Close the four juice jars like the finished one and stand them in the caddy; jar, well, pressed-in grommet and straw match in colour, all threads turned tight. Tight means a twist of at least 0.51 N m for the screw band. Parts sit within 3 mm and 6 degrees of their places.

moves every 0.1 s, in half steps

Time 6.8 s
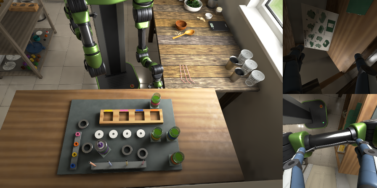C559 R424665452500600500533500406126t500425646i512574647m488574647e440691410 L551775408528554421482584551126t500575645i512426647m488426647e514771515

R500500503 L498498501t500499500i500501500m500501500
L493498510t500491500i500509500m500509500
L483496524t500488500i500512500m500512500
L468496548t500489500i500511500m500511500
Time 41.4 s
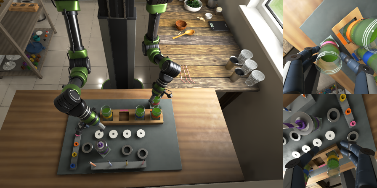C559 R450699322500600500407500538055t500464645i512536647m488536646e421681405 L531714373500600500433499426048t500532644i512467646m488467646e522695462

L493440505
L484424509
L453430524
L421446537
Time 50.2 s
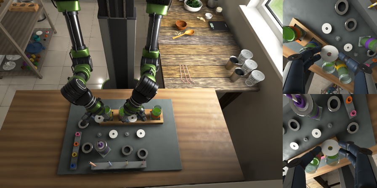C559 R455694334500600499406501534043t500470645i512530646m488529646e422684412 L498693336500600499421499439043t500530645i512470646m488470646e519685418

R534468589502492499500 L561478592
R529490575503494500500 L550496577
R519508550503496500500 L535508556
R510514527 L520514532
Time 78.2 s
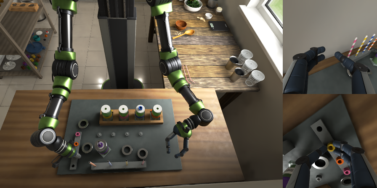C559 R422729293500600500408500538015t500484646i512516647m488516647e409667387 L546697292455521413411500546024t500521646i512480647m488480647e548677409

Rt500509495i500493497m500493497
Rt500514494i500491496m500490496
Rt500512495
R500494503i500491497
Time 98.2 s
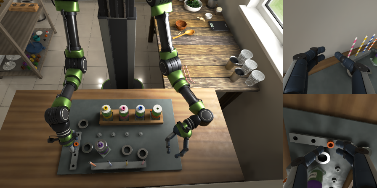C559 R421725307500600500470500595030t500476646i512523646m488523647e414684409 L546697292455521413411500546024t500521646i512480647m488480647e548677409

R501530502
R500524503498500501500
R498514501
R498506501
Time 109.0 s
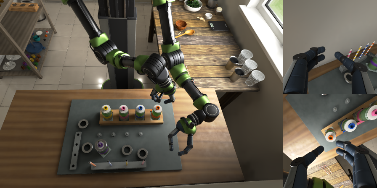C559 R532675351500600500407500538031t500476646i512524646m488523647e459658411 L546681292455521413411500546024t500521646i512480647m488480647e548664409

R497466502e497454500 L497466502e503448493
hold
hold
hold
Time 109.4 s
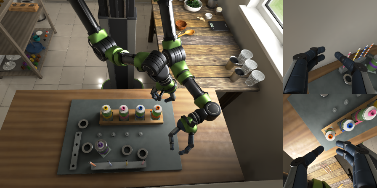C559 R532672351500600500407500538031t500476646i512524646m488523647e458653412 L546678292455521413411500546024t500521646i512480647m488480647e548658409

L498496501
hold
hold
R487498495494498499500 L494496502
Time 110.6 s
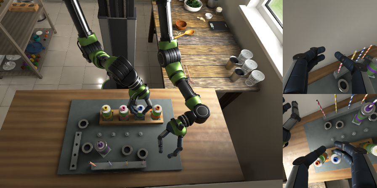C559 R503673331510591459402515510021t500481645i512519646m488519646e439665418 L532680288455521413411500546024t500521646i512480647m488480647e543660409

R392506435453476496500i500501501 L436506489497500500500
R391508433453474496500 L435506488
R390508431453474496500t500499500 L437506488
R390510431453474496500 L443506489
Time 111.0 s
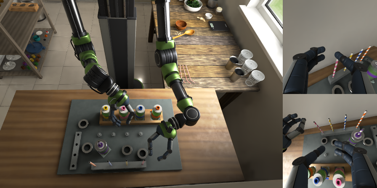C559 R484674318520576438402518490024t500479645i512520647m488520647e427670424 L521681286455520413411501546024t500521646i512480647m488480647e538661409

R391512433453476496500 L450508492
R391516433453476496500 L459508495
R392520432453474496500 L470508496
R392526432454474498500 L477506499
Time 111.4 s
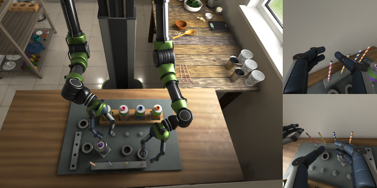C559 R465677305533555424406514470024t500479645i512520647m488520647e418672426 L514683284455520413411501546024t500521646i512480647m488480647e535661409

R395532432456474497500 L484506499
R396540434456476497500 L489504498
R400548436456478497500 L493504500
R408558440459480497500 L496502501
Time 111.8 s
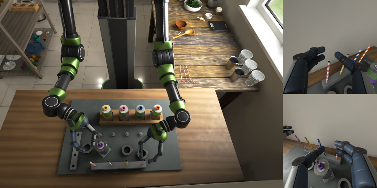C559 R447685293546533418412506453024t500479645i512520647m488520647e412669419 L513684284455520413411501546024t500521646i512480647m488480647e535661408

R418566448464482498500 L497502502
R444564466476486497500 L500502503
R470556485487492499500 L500502503
R490536497
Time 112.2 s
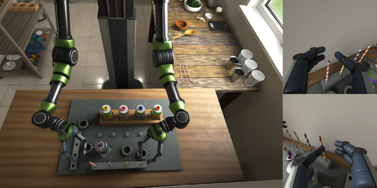C559 R438696286553521418416501446024t500479645i512520647m488520647e406663407 L512685283455521413411501546024t500521646i512480647m488480647e535661408

hold
hold
hold
hold
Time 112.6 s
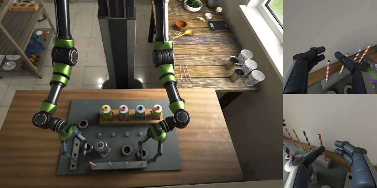C559 R438697287553521418416500446024t500479645i512520647m488520647e406663406 L512685284455520413411501546024t500521646i512480647m488480647e535661408

hold
hold
hold
R502498503
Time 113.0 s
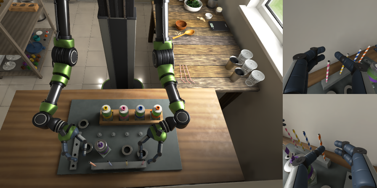C559 R438697286553521418416500446024t500479645i512520647m488520647e406663406 L512685283455520413411501546024t500521646i512480647m488480647e535660408

hold
hold
hold
L500518503
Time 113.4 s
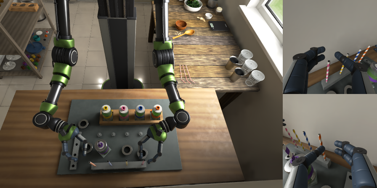C559 R438697286553521418416500446024t500479645i512520647m488520647e406663406 L512685284455520413411501546024t500521646i512480647m488480647e535660408

L501538502
L501556502
L501558502
L500548503
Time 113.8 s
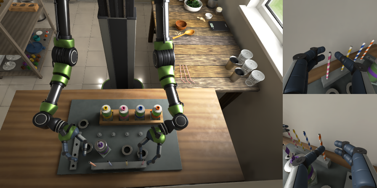C559 R438697286553521418416500446024t500479645i512520647m488520647e406663406 L512693283455520413411500546024t500521646i512480647m488480647e535659406

L500530503
hold
hold
hold
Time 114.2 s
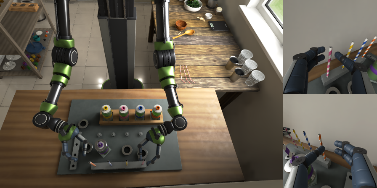C559 R438697286553521418416500446024t500479645i512520647m488520647e406663406 L512697283455520413411501546024t500521646i512480647m488480647e535658404

Lt500495500i500505500m500504500
Lt500494500m500505500
Li500506500m500505500
Lt500494500i500506500m500505500
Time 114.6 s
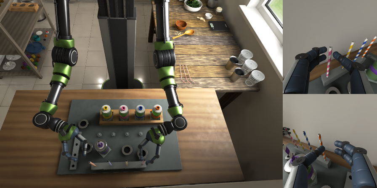C559 R438697286553521418416500446024t500479645i512520647m488520647e406663406 L512697283455520413411501546014t500516646i512485647m488485647e535658404

Lt500494500i500506500m500505500
Lt500494500i500506500m500505500
Lt500494500i500506500m500505500
Lt500499500i500501500m500506500
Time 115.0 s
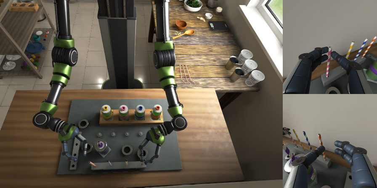C559 R438697286553521418416500446024t500479645i512520647m488520647e406663406 L512697283455520413411501546004t500511646i512489648m488489647e535658404

Lt500497499i500503499m500502499
Lt500494497i500505498m500503498
L500496503
L500484503t500493497i500506498m500504498
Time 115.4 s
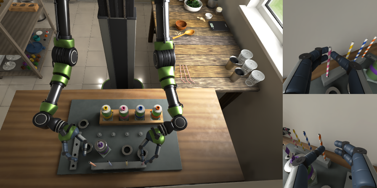C559 R438697286553521418416500446024t500479645i512520647m488520647e406663406 L512697283455521413411501546003t500510646i512490647m488489647e535658404

L500466503t500494498m500505498
L500432503
L499404506500502500500
L492398523
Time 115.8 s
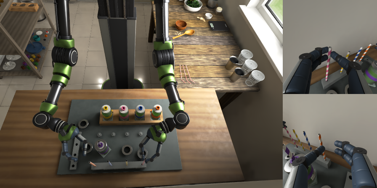C559 R438697286553521418416500446024t500479645i512520647m488520647e406663406 L512685284455521413411501546003t500510646i512490647m488489647e535660407

L484410543
L472430574500504500500
L461440597500506500500
L454448614498508501500
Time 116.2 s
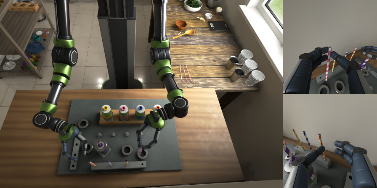C559 R438697286553521418416500446024t500479645i512520647m488520647e406663406 L507672297453522414412500548003t500510646i512490647m488489647e532667419

L452450618498506501500
L451452621498506501500
L453454620498506501500
L453456620498508501500
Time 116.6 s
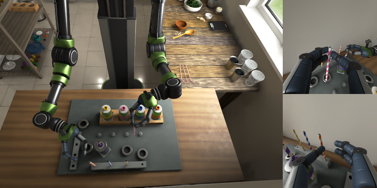C559 R438697287553521418416500446024t500479645i512520647m488520647e406663406 L498664318450521416414500551003t500510646i512490647m488489647e527673437

L453460620498508501500
L451464621500508500500
L453470620500508500500
L458478606
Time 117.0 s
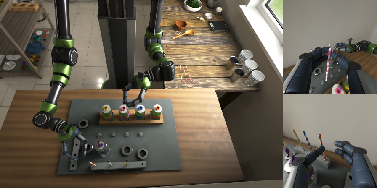C559 R438697287553521418416500446024t500479645i512520647m488520647e406663406 L490658340447521418416501555003t500510646i512490647m488489647e524676454

L466488586500506503500
L476496559
L485500538
L492502520500502500500
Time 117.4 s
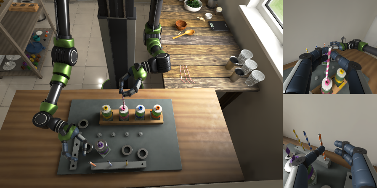C559 R438697287553521418416500446024t500479645i512520647m488520647e406662406 L485657349445521419417500556003t500510646i512490647m488489647e523676465

L498502511
L499502506
hold
hold
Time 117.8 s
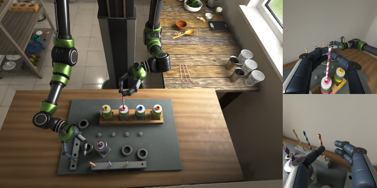C559 R438697286553521418416500446024t500479645i512520647m488520647e406662406 L485658350445521419418500557003t500510646i512490647m488489647e523676466

L500502507497500502500
L501506509495500506500
L501510509
L502512506
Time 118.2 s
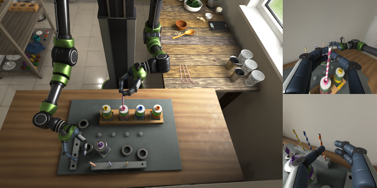C559 R438697287553521418416500446024t500479645i512520647m488520647e406662406 L485659351444518419418499557003t500510646i512490647m488489647e522676468

L501516504
L501524502
L501538502
L501550502
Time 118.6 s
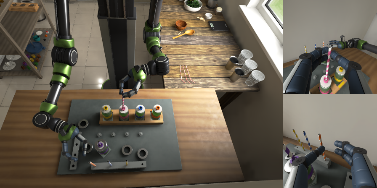C559 R438697287553521418416500446024t500479645i512520647m488520647e406662406 L485664351444518419418499557003t500510646i512490647m488489647e522675470

L500568503
L500580503
L500586503
L501582502
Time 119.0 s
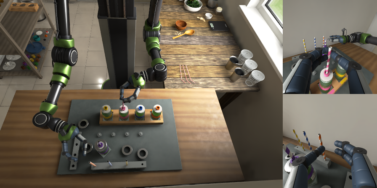C559 R438697287553521418416500446024t500479645i512520647m488520647e406662406 L485678351444517419418499557003t500510646i512490647m488489647e522675472

L501572502
L501562502
L500546503
L500532503
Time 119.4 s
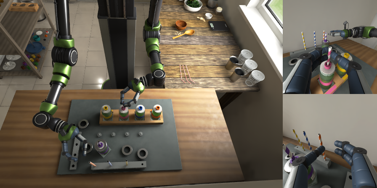C559 R438697286553521418416500446024t500479645i512520647m488520647e406662406 L485689351444517419418499557003t500510646i512490647m488489647e522675473

L500518503
L501510502t500496499i500505498m500504499
L501504502t500499500i500501500m500501500
Lt500501500i500499500m500499500
